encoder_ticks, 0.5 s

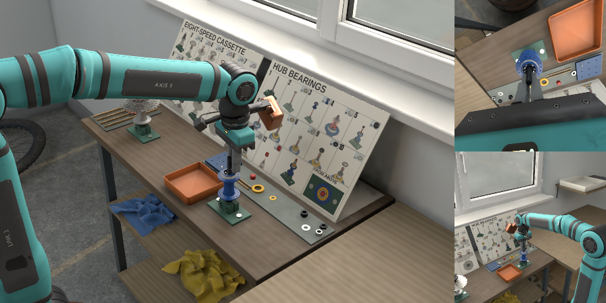R joints 4 -6 113 0 73 2, 578 -38 136, 0 0 -100, 10 99 0, 5. Camera -57 -912 873, 48 69 -54, 82 -58 0
2096,1974,3336,2049,2880,2065,5

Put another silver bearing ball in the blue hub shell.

2095,1975,3336,2049,2880,2066,14
